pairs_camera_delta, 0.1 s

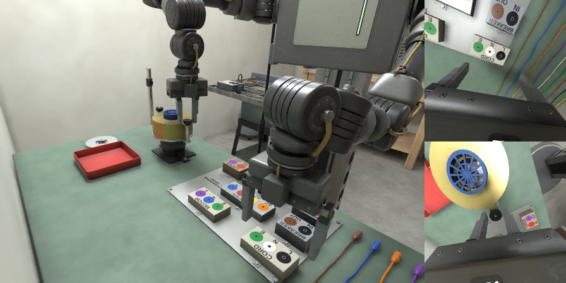R -76 -67 758, -4 92 40, 92 -12 37, 34. L 108 145 410, -3 92 40, 74 29 -60, 110. Base. Camera 1253, 3 -92 -40

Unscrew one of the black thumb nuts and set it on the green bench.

R: position x=+1 y=+0 z=+0 rotation rx=-1.0 ry=+27.0 rz=+11.8 | L: position x=+0 y=+0 z=+0 | base forward=+0 left=+0 turn_left=+0.0
